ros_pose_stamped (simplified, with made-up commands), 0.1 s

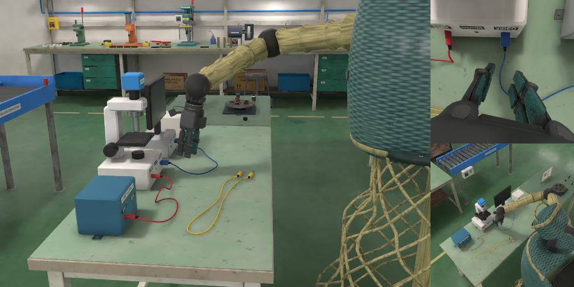R 721 -87 92, 17 4 -98, -13 -99 -6, 40. Base. Camera 264 1352 598, 23 -92 -31, -97 -24 -1
pose: {position: {x: 0.7206, y: -0.0874, z: 0.0915}, orientation: {x: -0.994, y: 0.070, z: -0.085, w: 0.026}}
gripper: {position: 0.0397}
base: {forward: 0.0000, left: 0.0000, turn_left: 0.000}

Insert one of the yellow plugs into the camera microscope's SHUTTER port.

pose: {position: {x: 0.6774, y: -0.0870, z: 0.0933}, orientation: {x: -0.966, y: 0.218, z: -0.124, w: 0.060}}
